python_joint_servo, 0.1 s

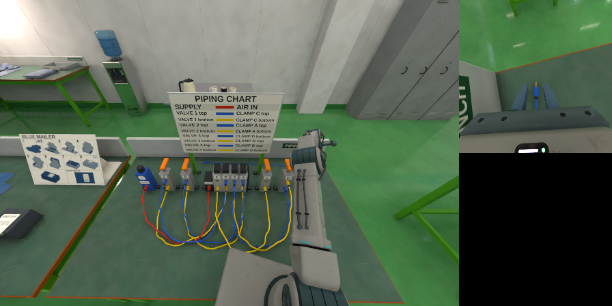R joints -5 74 -33 45 4 58 79, 773 -182 72, 7 -47 -88, -99 -10 -2, 30. Torso joints 597. Base. Camera 3 172 763, 70 20 -69, 27 -96 0
arm.servo_j([-0.089, 1.286, -0.568, 0.792, 0.076, 1.006, 1.378])
arm.gripper.move(0.030)
torso.move(0.597)
base.move(0.000, 0.000, 0.000)

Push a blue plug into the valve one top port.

arm.servo_j([-0.059, 1.303, -0.535, 0.734, 0.100, 1.072, 1.363])
